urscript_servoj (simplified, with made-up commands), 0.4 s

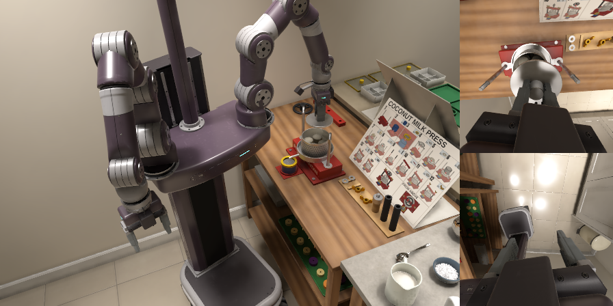R joints 31 -10 32 120 1 37 -31, 281 -319 1098, 1 0 -100, -1 -100 0, 78. L joints 85 5 38 114 2 22 -27, 88 472 1012, 1 0 -100, 86 -51 1, 27. Torso joints 801. Base. Camera 932 -422 1831, -68 38 -63, 56 82 -11
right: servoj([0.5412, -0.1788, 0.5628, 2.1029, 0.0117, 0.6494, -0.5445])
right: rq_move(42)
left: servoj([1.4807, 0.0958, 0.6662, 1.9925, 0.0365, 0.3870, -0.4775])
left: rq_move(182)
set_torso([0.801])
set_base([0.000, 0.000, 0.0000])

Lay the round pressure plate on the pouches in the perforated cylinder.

right: servoj([0.5415, -0.1583, 0.5223, 2.1274, 0.0098, 0.6436, -0.5433])
left: servoj([1.4993, 0.2505, 0.8030, 1.8775, 0.0130, 0.2035, -0.4741])
left: rq_move(255)
set_torso([0.800])
set_base([0.000, 0.000, 0.0003])
